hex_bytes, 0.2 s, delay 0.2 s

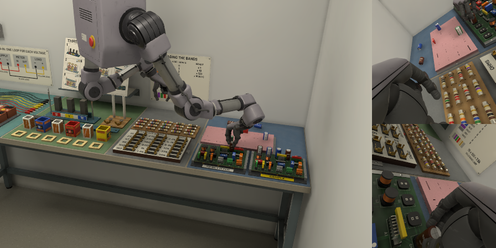R 246 800 1516, -2 100 4, -50 -5 86, 15, tips 15 32 123, 22 61 125, 5 63 125, -12 43 55, -28 40 50. L -102 686 1784, 0 100 1, -100 0 0, 21, tips 15 -21 124, 23 -71 125, 5 -43 74, -11 -40 66, -27 -37 59. Base. Camera 844, 1 42 91, 100 -3 0

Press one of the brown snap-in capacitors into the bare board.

800800800800800800D577F476482780085B81B800869829800800800800800800800800800800800800C74800800800800800800800800800800800800800800800800800800
